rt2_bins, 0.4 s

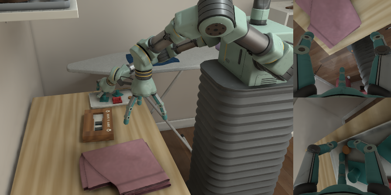R 649 -493 805, 41 -58 -70, -41 57 -71, 32, tips 0 -23 147, 22 12 146, -22 12 146. L 510 116 1019, 0 0 -100, 0 -100 0, 142, tips 0 82 147, 71 -41 147, -71 -41 147. Base. Camera 683 968 1568, -19 -85 -49, -98 21 1

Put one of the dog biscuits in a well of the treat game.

0 128 128 127 128 128 128 225 128 129 127 127 127 126 129 127 126 128 128 128 128 128 128 0 128 128 128 128 128 128 128 128 128 128 128 128
